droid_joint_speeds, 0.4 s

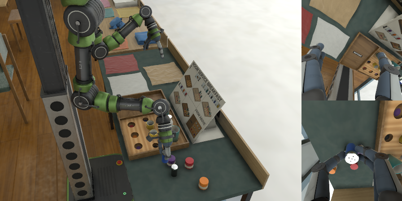R joints 23 -15 108 -37 -77 -112, 344 -403 140, 0 0 -100, -3 100 0, 24, tips 0 -23 145, 12 16 146, -12 19 147. L joints 16 -1 123 40 -106 121, 447 252 302, 0 0 -100, 50 -87 0, 126, tips 0 75 145, 12 -74 147, -12 -74 147. Torso joints 811. Base. Camera 101 -1199 1135, 17 76 -63, 97 -22 -1

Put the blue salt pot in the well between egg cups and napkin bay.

[-0.58, -0.11, 0.08, -0.05, -0.16, 0.24, 0.93, 0.000, 0.000, 0.000, 0.000, 0.000, 0.000, 0.000, 0.000, 0.000, 0.00, 0.00, 0.00, 0.00, 0.00, 0.00, 0.00, 0.000, 0.000, 0.000, 0.000, 0.000, 0.000, 0.000, 0.000, 0.000, 0.000, 0.000, 0.000, 0.000]
